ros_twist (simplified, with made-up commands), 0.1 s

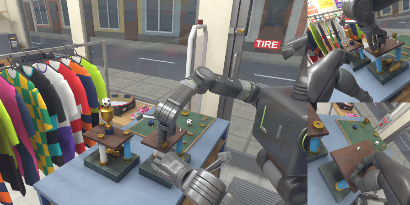R 503 -31 1102, 1 -1 -100, -11 -99 1, 1, tips 27 44 120, 23 58 124, 6 63 125, -10 42 56, -22 42 51. L 476 174 1138, -10 -56 -82, -64 67 -38, 96, tips 15 12 123, 21 -106 124, 4 -106 125, -13 -107 122, -28 -104 102. Base. Camera 563 691 1606, -3 -91 -40, -100 3 0

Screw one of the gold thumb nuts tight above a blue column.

right_twist: {linear: {x: 0.000, y: 0.000, z: 0.000}, angular: {x: 0.00, y: 0.00, z: 0.00}}
right_gripper: {position: 0.030}
right_thumb: {thumb_x: -0.015, thumb_y: -0.093, thumb_z: 0.009}
right_index: {index_x: 0.005, index_y: 0.059, index_z: 0.006}
right_middle: {middle_x: 0.000, middle_y: 0.060, middle_z: 0.007}
right_ring: {ring_x: -0.003, ring_y: -0.004, ring_z: 0.036}
right_little: {little_x: 0.005, little_y: -0.015, little_z: 0.028}
left_twist: {linear: {x: 0.000, y: 0.000, z: 0.000}, angular: {x: 0.00, y: 0.00, z: 0.00}}
left_gripper: {position: 0.096}
left_thumb: {thumb_x: 0.000, thumb_y: 0.000, thumb_z: 0.000}
left_index: {index_x: 0.000, index_y: 0.000, index_z: 0.000}
left_middle: {middle_x: 0.000, middle_y: 0.000, middle_z: 0.000}
left_ring: {ring_x: 0.000, ring_y: 0.000, ring_z: 0.000}
left_little: {little_x: 0.000, little_y: 0.000, little_z: 0.000}
cmd_vel: {linear: {x: 0.000, y: 0.000}, angular: {z: 0.00}}
